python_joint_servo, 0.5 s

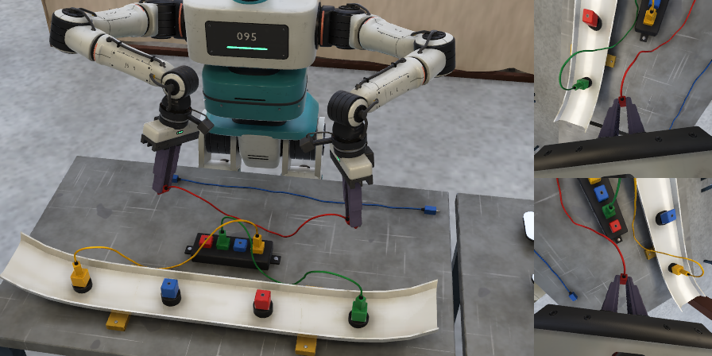R joints 112 27 -106 101 93 -90 17, 485 -149 148, 19 -22 -96, 79 -55 28, 15. L joints 109 42 -102 83 94 -90 -28, 558 286 165, 13 11 -99, -92 -36 -16, 15. Torso joints 327. Base. Camera 1616 262 1192, -74 -11 -66, -13 99 -2
right.servo_j([1.956, 0.477, -1.845, 1.769, 1.630, -1.564, 0.288])
right.gripper.move(0.015)
left.servo_j([1.895, 0.732, -1.788, 1.448, 1.637, -1.578, -0.497])
left.gripper.move(0.015)
torso.move(0.327)
base.move(0.000, 0.000, 0.000)

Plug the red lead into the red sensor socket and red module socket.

right.servo_j([1.906, 0.506, -1.792, 1.896, 1.394, -1.318, 0.815])
right.gripper.move(0.000)
left.servo_j([1.756, 0.583, -1.638, 1.205, 1.705, -1.285, -0.373])
left.gripper.move(0.000)
